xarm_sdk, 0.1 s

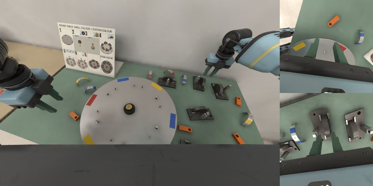R 612 -421 914, 0 -1 -100, -30 -95 1, 26. L 353 313 1008, 1 1 -100, 100 4 1, 40. Base. Head 0 54. Camera 183 0 1311, 59 0 -81, 0 -100 0
right.set_servo_cartesian([612.2, -421.3, 914.1, 179.5, -0.3, -17.3])
right.set_gripper_position(205)
left.set_servo_cartesian([353.3, 313.2, 1008.4, 179.7, -0.3, 92.3])
left.set_gripper_position(311)
base.move(0.0, 0.0, 0.0)
head.move(-0.1, 54.1)

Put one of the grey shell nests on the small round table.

right.set_servo_cartesian([612.1, -423.0, 894.5, 179.5, -0.3, -17.7])
base.move(0.1, -0.1, 0.0)
